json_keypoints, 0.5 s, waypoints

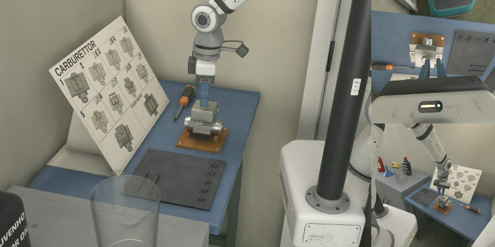R 243 408 125, 1 1 -100, -100 5 -1, 16. Base. Camera -892 428 699, 87 2 -49, 3 -100 2
{"arm": {"points": [242.8, 406.3, 244.9, 261.5, 406.8, 125.0, 225.4, 408.4, 124.8]}, "base": [0.0, 0.0, 0.000]}

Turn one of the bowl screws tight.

{"arm": {"points": [230.6, 407.7, 243.0, 240.7, 408.4, 123.0, 220.8, 409.1, 123.0]}}
